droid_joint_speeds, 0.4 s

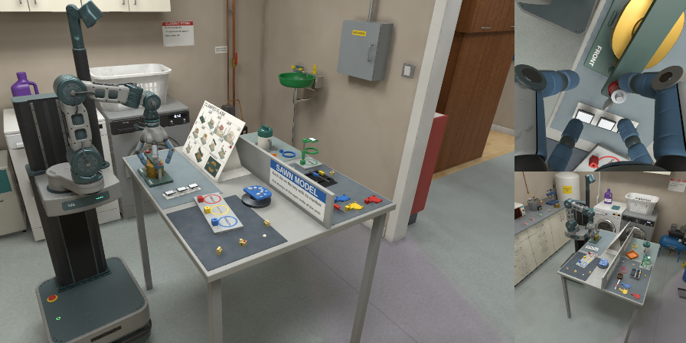R joints -21 -67 -8 121 1 68 19, 225 334 1008, 0 0 -100, 37 93 0, 74, tips 0 -47 157, 43 0 157, 0 46 158, -46 0 157. Torso joints 569. Base. Camera 1638 -172 1667, -72 54 -44, 59 81 3

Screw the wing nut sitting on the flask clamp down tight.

[-0.12, -0.03, 0.05, -0.02, -0.01, -0.02, 0.13, 0.54, 0.000, 0.000, 0.000, 0.006, 0.000, 0.002, 0.000, 0.000, 0.000, 0.000, 0.000, 0.000, 0.000, 0.000, 0.000, 0.000]
